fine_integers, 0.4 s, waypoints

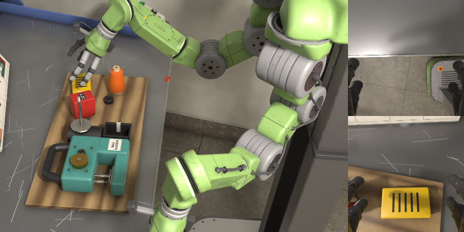R 627 -189 92, 58 13 -80, 22 -98 0, 117, tips 18 -67 147, 18 67 146, -18 67 146, -18 -67 146. L 340 448 87, 20 0 -98, -8 -100 -1, 126, tips 18 74 147, 18 -74 147, -18 -74 147, -18 74 147. Base. Camera 339 1061 1008, -2 -75 -66, -100 -3 6
62676,-18866,9191,-29038,-3164,-9574,11729,1842,-6667,14688,1842,6663,14643,-1842,6720,14623,-1842,-6696,14646,33963,44833,8726,-31170,1264,-3147,12610,1842,7401,14657,1842,-7409,14653,-1842,-7408,14653,-1842,7409,14653,0,0,0

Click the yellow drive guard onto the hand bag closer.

62707,-18892,8424,-29050,-3107,-9595,11784,1842,-6707,14604,1842,6694,14635,-1842,6752,14614,-1842,-6665,14610,34007,44880,8684,-31170,1265,-3145,12610,1842,7402,14656,1842,-7410,14652,-1842,-7410,14652,-1842,7410,14652,17,9,2
